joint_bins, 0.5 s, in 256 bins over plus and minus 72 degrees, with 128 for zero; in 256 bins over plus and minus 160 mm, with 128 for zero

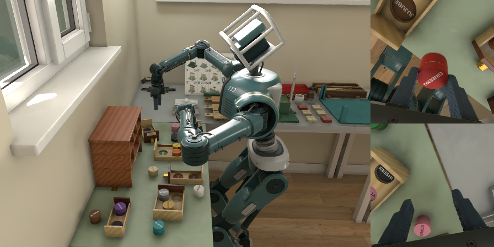R joints 115 52 -124 97 -76 75 -132, 481 -298 122, 1 0 -100, -17 -99 0, 56. L joints 87 47 -91 133 101 -82 115, 262 113 107, -25 -14 -96, 50 -87 0, 40. Torso joints 350. Base. Camera 291 1267 851, 2 -88 -47, -100 -3 1

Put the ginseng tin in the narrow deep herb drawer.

128 128 128 128 128 128 128 129 129 144 126 105 131 120 86 71 127 128 128 128
